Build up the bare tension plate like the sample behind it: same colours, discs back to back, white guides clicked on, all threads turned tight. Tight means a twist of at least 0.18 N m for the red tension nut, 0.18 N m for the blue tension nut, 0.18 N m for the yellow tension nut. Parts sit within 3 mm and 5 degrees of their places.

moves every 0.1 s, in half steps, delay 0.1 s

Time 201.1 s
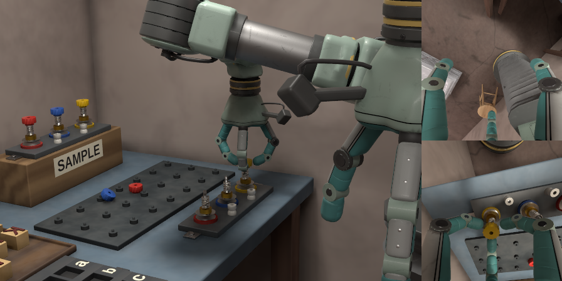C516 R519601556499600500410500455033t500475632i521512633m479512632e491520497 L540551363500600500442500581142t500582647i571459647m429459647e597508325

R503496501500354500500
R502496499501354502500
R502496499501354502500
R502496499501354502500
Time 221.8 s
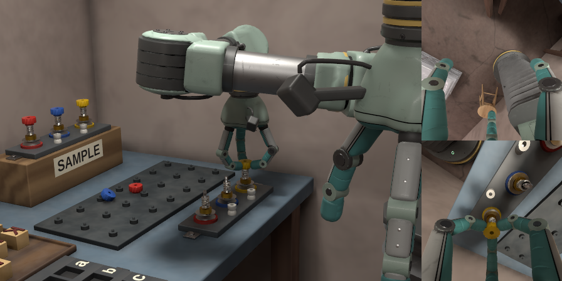C516 R518601557500600501413500549021t500482632i517508631m485510631e488537494 L540551363500600500442500581142t500582647i571459647m429459647e597508325

R503494496501606502500
Ri478493485m516486485
hold
Rm515484485
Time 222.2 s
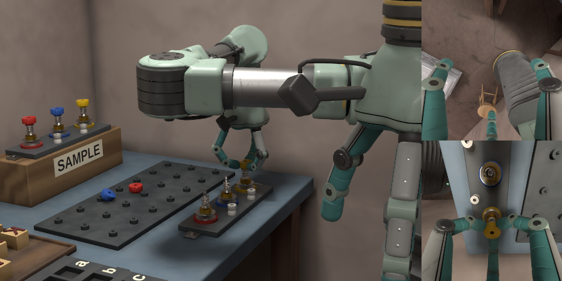C516 R519601557500600501452499587021t500482632i518506632m486512631e487546494 L540551363500600500442500581142t500582647i571459647m429459647e597508325

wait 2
Rt500511493i482495489m512487490
Rt500504498i493498497m504495497
R501496497t500499500i500500501m499500500
R501496497t500498500i501501500m499501500
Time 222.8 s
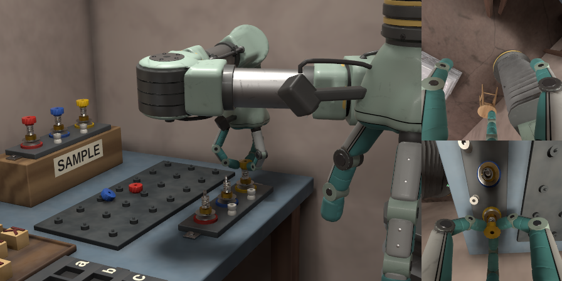C516 R519601557500600501452499588022t500481632i518506632m486512632e487546495 L540551363500600500442500581142t500582647i571459647m429459647e597508325

Rt500497499i502501499m498501499
Rt500496500i503502499m497501499
Rt500496500i503504500m495500500
Ri501504500m495499500
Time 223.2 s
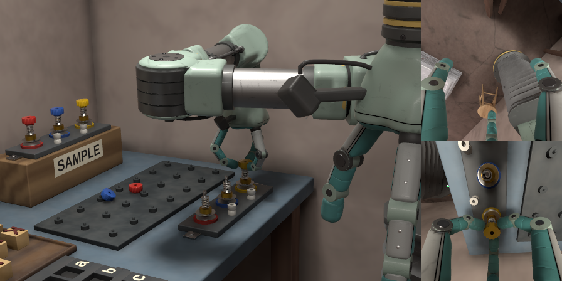C516 R518601556500600501453499588030t500477632i521508632m482514632e487546494 L540551363500600500441500581142t500582647i571459647m429459647e597508325

hold
Ri500502500m499499500
R503494501t500500501
R503482501m500499501
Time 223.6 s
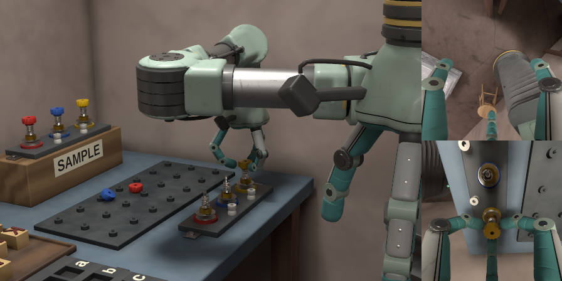C516 R518601556500600501453499588034t500475632i522512632m479513632e487546494 L540551363500600500442500581142t500582647i571459647m429459647e597508325

R497466499500496500500
R475452495500484500500
R444446489500472500500
R409458483500462500500
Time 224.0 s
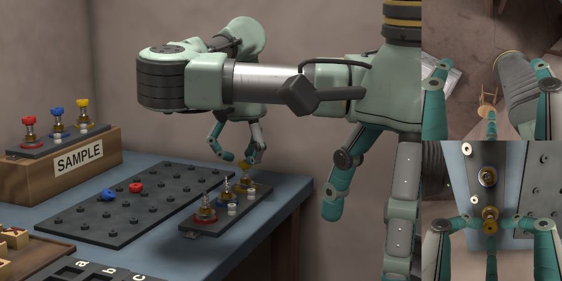C516 R515595556500600501447499585034t500475633i522512632m478512633e487541492 L540551363500600500442500581142t500582647i571459647m429459647e597508325

R380476480500458500500e498484437
R363490478500456500500e498500442
R357498475498454501500
R355500476498454501500
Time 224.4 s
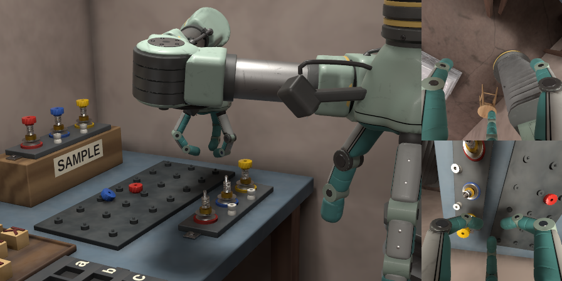C516 R495593553501600501428500570034t500475633i522512632m478512633e487539484 L540551363500600500442500581142t500582647i571459647m429459647e597508325

R355500476498454501500
R354500474501454502500
R356502473501454502500
R360506473501454502500
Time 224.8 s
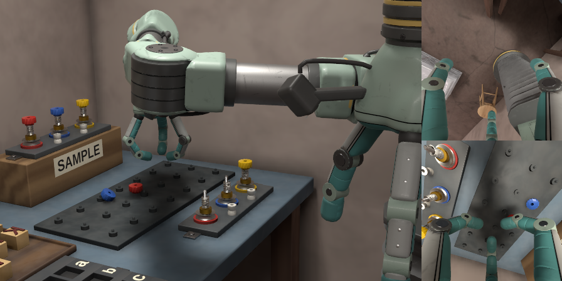C516 R471593549501600501413501549034t500475633i522512632m478512633e486542481 L540551363500600500442500581142t500582647i571459647m429459647e597508325

R371514476499456503500
R405526483499466503500
R441536491499476503500
R473534496
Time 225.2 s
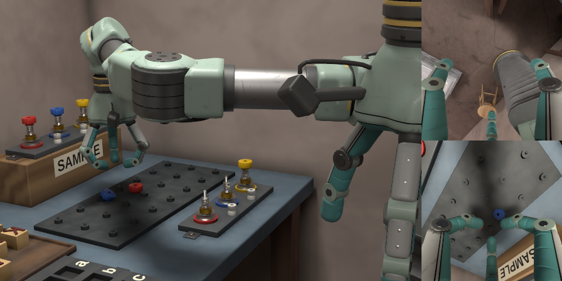C516 R454596546501600500405501532034t500475633i522512632m478512633e486544484 L540551363500600500442500581142t500582647i571459647m429459647e597508325

R490522499
R499510498
hold
R504498498500498500500
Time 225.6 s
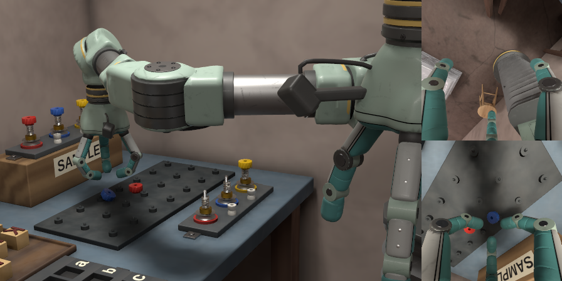C516 R452600546500600500404500528034t500475633i522512632m478512633e486548485 L540551363500600500442500581142t500582647i571459647m429459647e597508325

hold
hold
R503496501
hold
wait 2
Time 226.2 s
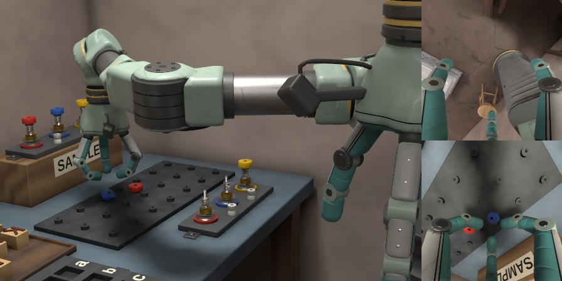C516 R452601546500600500404500527034t500475633i522512632m478512633e486548485 L540551363500600500442500581142t500582647i571459647m429459647e597508325

hold
R500508500e500504500
R498522501
R498540501500498500500
R499548503
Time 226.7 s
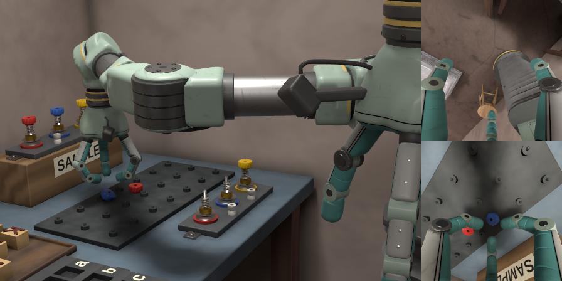C516 R451604546500600500404500527034t500475633i522512632m478512633e486550486 L540551363500600500442500581142t500582647i571459647m429459647e597509326

R502544504
R505532504501498502500
R511518508
R515506510
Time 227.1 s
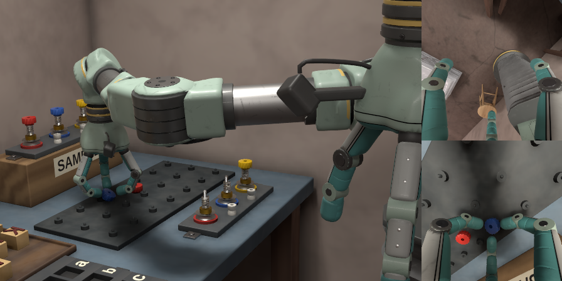C516 R451610547500600501403500526034t500475633i522512632m478512633e486554486 L540551363500600500442500581142t500582647i571459647m429459647e597508326

R518500513
R517498516
R516498512
R512496509
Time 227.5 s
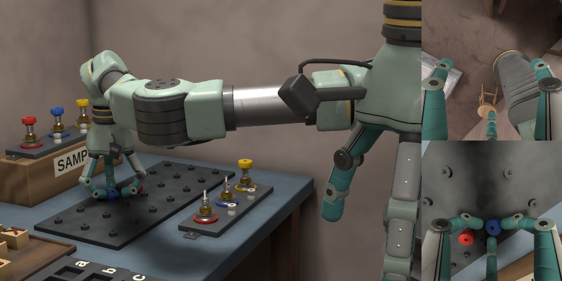C516 R453611549500600500403500526034t500475633i522512632m478512633e487555487 L540551363500600500442500581142t500582647i571459647m429459647e597508326

hold
hold
hold
hold
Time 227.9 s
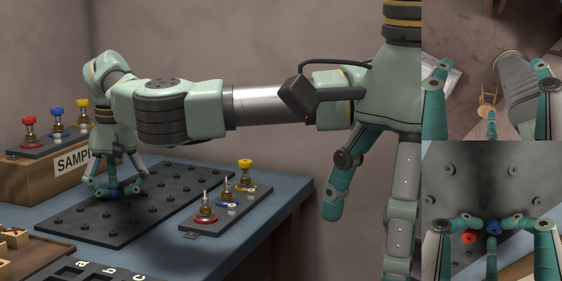C516 R454611550500600501403500526034t500475633i522512632m478512633e487554487 L540551363500600500442500581142t500582647i571459647m429459647e597508326

hold
hold
hold
hold
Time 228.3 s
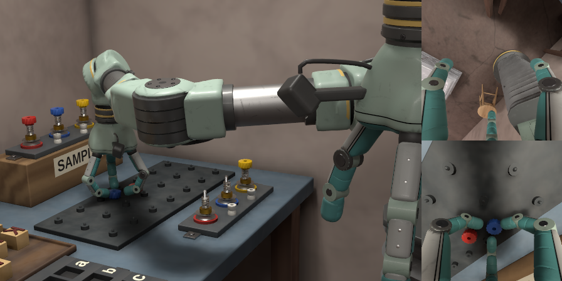C516 R454611550500600501403500526034t500475633i522512632m478512633e487554487 L540551363500600500442500581142t500582647i571459647m429459647e597509326

R502492499499486498500t500496500i503502501m496502500
R501488497495472496500
R501484497494460494500
R502484495493456495500i501501500
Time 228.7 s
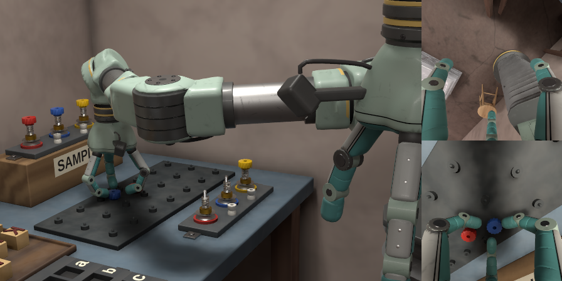C516 R454610550502600499401502515041t500472633i524514633m475514633e486552488 L540551363500600500442500581142t500582647i571459647m429459647e597508326

R502484495493454495500
R502484495493452495500
R502488495493452495500
R502496495491452496500
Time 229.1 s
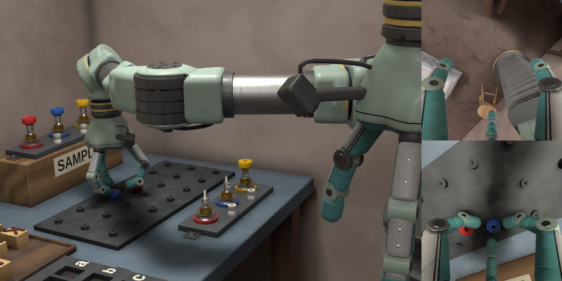C516 R454608549505600496400505492042t500471633i525514633m475514633e486549490 L540551363500600500442500581142t500582647i571459647m429459647e597508326

R503506496491456496500
R502512499492460498500
R505514497495474498500
R509512495
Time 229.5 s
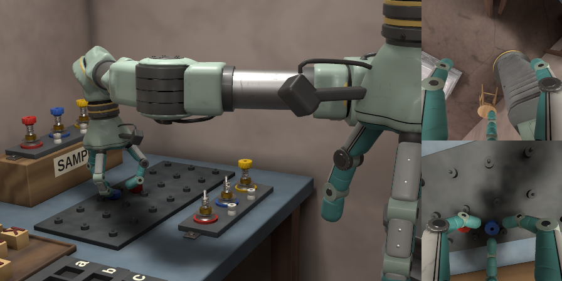C516 R454609548508599493405506468042t500471633i525514633m475514633e487546493 L540551363500600500442500581142t500582647i571459647m429459647e597508326

R511508492
R510504493500498500500
hold
R505498497
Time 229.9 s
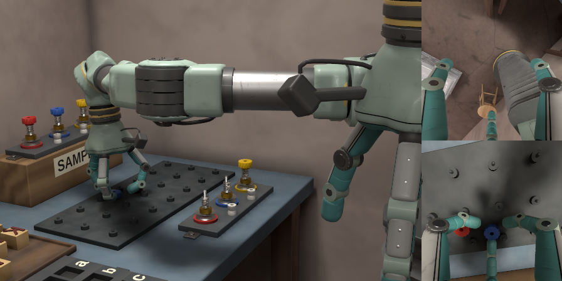C516 R455611547509599493407506464042t500471633i525514633m475514633e487547492 L540551363500600500442500581142t500582647i571459647m429459647e597509326

hold
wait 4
R500498500507500508500t500502500i499499500m502499500
R497500499512500514500
R495502498513500516500t500501500
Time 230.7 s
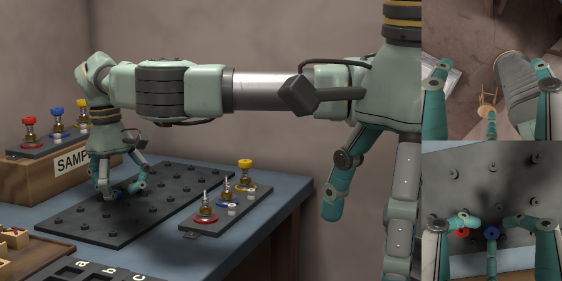C516 R455611547508599493407505464041t500472633i525514633m475514633e487547491 L540551363500600500442500581142t500582647i571459647m429459647e597508326

R495502498512502514500
R496502500507500510500
hold
hold
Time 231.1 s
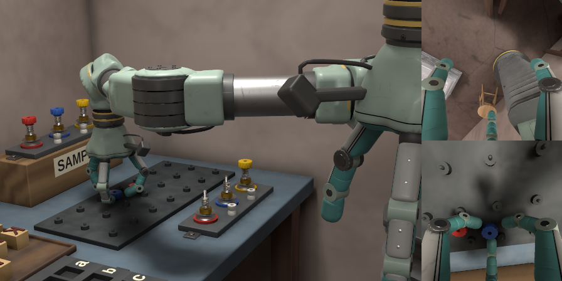C516 R454612547501600500406501465039t500473633i524513633m476513633e486549485 L540551363500600500442500581142t500582647i571459647m429459647e597508326

hold
hold
Rt500504500i496498500m504498500
Rt500505500i495498500m505498500
Ri495498500m505497500
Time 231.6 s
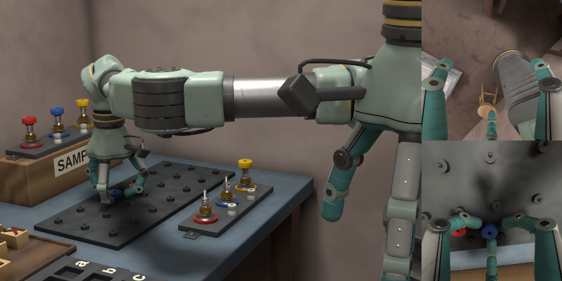C516 R454613547500600501407500464035t500475633i522513633m478512633e486549485 L540551363500600500442500581142t500582647i571459647m429459647e597508326

Rt500503500i495497500m505497500
Rt500503500i496497500m502499500
Rt500498500i495497500m500500499
Ri495497499
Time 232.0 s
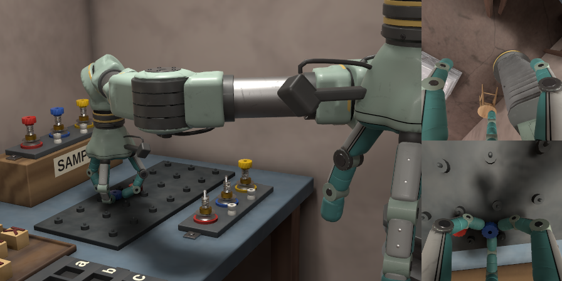C516 R454613547500600501407500464026t500478633i517510633m482511633e486549485 L540551363500600500442500581142t500582647i571459647m429459647e597508326

Ri495497499
Rt500505498i496498497m505497497
Rt500512494i489494491m514492491
Rt500517490i483490484m521488485
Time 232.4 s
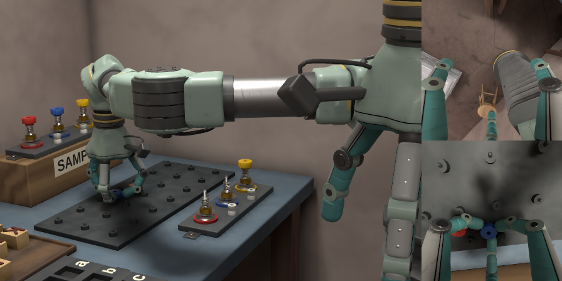C516 R453613547500600501407500464023t500477633i513507632m482511632e486549485 L540551363500600500442500581142t500582647i571459647m429459647e597508326

Rt500516490i481489484m521487484
Ri482491486
Ri483494488
Ri484496490m519484484
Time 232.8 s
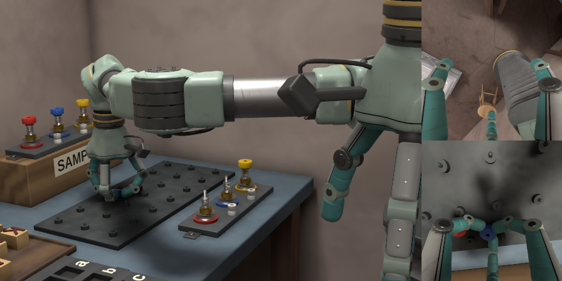C516 R454613547500600501407500464019t500480631i511503629m484513632e486549485 L540551363500600500442500581142t500582647i571459647m429459647e597508326

Rm519484483
R502494499
R504484498
R504470498i483497490m519484483
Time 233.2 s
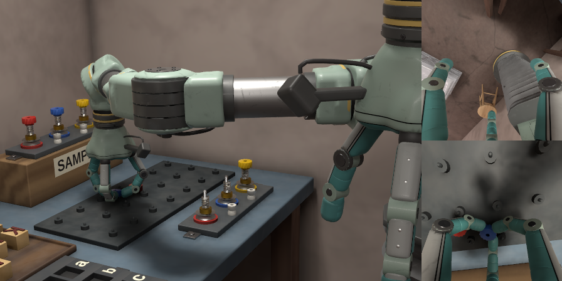C516 R453612547500600501407500464019t500480632i511503629m484512632e486549485 L540551363500600500442500581142t500582647i571459647m429459647e597508326

R504448500
R508426498500498500500
R525404496500496500500e505422488
R548396492500492500500e509410475
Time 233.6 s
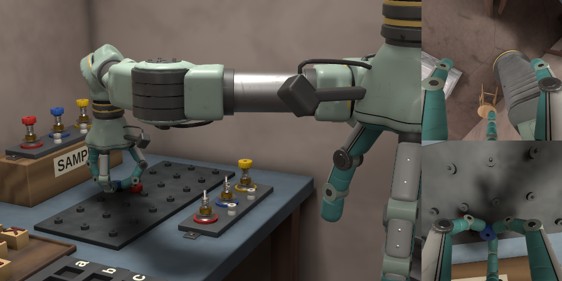C516 R454604547500600501407500464019t500480632i511504630m483512632e486542484 L540551363500600500442500581142t500582647i571459647m429459647e597508326

R581416486500492500500
R609444482500490500500i483498490m519483483
R629472478500490500500
R635488477500490500500
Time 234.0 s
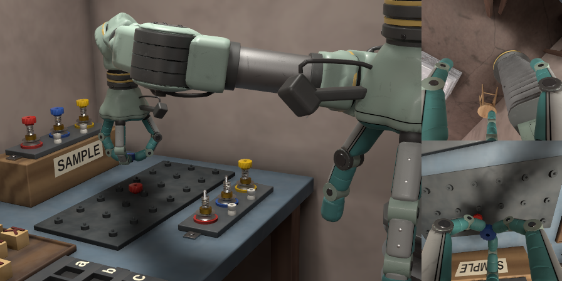C516 R464593546499600501408500460019t500480632i511504630m483512632e488532479 L540551363500600500442500581142t500582647i571459647m429459647e597508325

R639494475499490498500
R641498474499490498500
R641498474499490498500
R636500474499490498500
